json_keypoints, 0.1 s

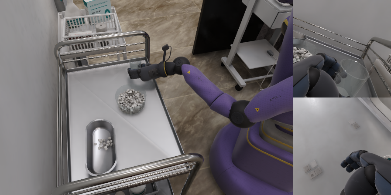R 421 -54 1015, -10 99 -3, 91 11 41, 83, tips 17 -11 104, 26 92 107, 7 92 107. L 715 249 717, 84 -25 -49, -29 -96 -2, 39, tips 16 -10 106, 26 -65 107, 7 -65 107. Camera 332 815 1362, 32 -55 -78, -86 -51 1
{"right": {"points": [433.7, -173.7, 1018.3, 374.8, -59.8, 994.1, 467.9, -49.0, 1035.7], "thumb": [16.7, -10.8, 104.2], "index": [26.3, 91.7, 106.6], "middle": [7.2, 91.7, 106.6]}, "left": {"points": [614.9, 279.2, 775.9, 706.5, 220.9, 716.9, 724.0, 277.5, 717.8], "thumb": [16.2, -10.2, 105.6], "index": [26.3, -65.0, 106.7], "middle": [7.2, -65.1, 106.7]}}

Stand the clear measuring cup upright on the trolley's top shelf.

{"right": {"points": [433.5, -173.4, 1018.7, 374.6, -59.5, 994.4, 467.7, -48.6, 1036.2]}, "left": {"points": [615.0, 278.4, 759.9, 709.1, 226.7, 701.7, 722.1, 269.5, 701.9], "thumb": [18.4, -38.3, 99.6], "index": [26.3, -45.3, 100.7], "middle": [7.2, -53.3, 103.7]}}
